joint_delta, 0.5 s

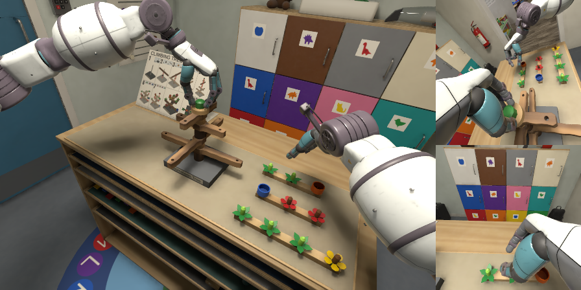R joints 129 56 -83 97 -108 57 -107, 898 -244 153, 14 48 -87, 96 -29 -1, 13, tips 21 35 153, 23 81 155, 9 55 93. L joints 138 38 -76 86 104 -75 -11, 822 72 273, 1 1 -100, -48 88 0, 26, tips 22 -34 153, 34 -79 155, 9 -82 155. Torso joints 266. Base. Camera 277 -255 572, 73 34 -59, 46 -88 7

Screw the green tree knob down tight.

R500501500501500500500499t500500500i500500500m500500500 L476474536444564444331479t504461486i497519493m499518493 B500500500
